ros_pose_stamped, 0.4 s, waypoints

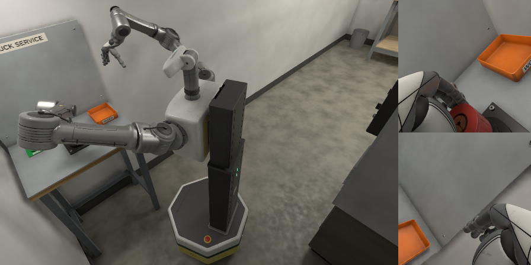R 594 -129 1189, 0 0 -100, 100 0 0, 104, tips 9 -10 133, 25 112 135, 7 113 135, -11 113 131. L 662 224 987, 0 1 -100, -78 62 1, 63, tips 12 -11 134, 25 -90 136, 7 -91 135, -11 -91 131. Base. Camera -335 735 1751, 33 -65 -68, -91 -41 -4
right_pose: {position: {x: 0.5939, y: -0.1294, z: 1.1894}, orientation: {x: -0.707, y: -0.707, z: 0.001, w: 0.001}}
right_gripper: {position: 0.1037}
right_thumb: {thumb_x: 0.0088, thumb_y: -0.0099, thumb_z: 0.1331}
right_index: {index_x: 0.0249, index_y: 0.1122, index_z: 0.1349}
right_middle: {middle_x: 0.0065, middle_y: 0.1127, middle_z: 0.1353}
right_ring: {ring_x: -0.0114, ring_y: 0.1131, ring_z: 0.1313}
left_pose: {position: {x: 0.6622, y: 0.2235, z: 0.9869}, orientation: {x: -0.434, y: 0.901, z: 0.005, w: 0.000}}
left_gripper: {position: 0.0626}
left_thumb: {thumb_x: 0.0121, thumb_y: -0.0115, thumb_z: 0.1343}
left_index: {index_x: 0.0247, index_y: -0.0900, index_z: 0.1355}
left_middle: {middle_x: 0.0068, middle_y: -0.0905, middle_z: 0.1352}
left_ring: {ring_x: -0.0113, ring_y: -0.0905, ring_z: 0.1313}
base: {forward: 0.0000, left: 0.0000, turn_left: 0.000}

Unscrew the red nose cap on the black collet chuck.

right_pose: {position: {x: 0.5942, y: -0.1278, z: 1.1897}, orientation: {x: -0.707, y: -0.707, z: 0.001, w: 0.000}}
left_pose: {position: {x: 0.6631, y: 0.2248, z: 0.9864}, orientation: {x: -0.100, y: 0.995, z: 0.003, w: 0.000}}
left_gripper: {position: 0.0625}
left_thumb: {thumb_x: 0.0118, thumb_y: -0.0116, thumb_z: 0.1343}
left_index: {index_x: 0.0249, index_y: -0.0904, index_z: 0.1355}
left_middle: {middle_x: 0.0065, middle_y: -0.0913, middle_z: 0.1350}
base: {forward: 0.0002, left: -0.0001, turn_left: 0.000}
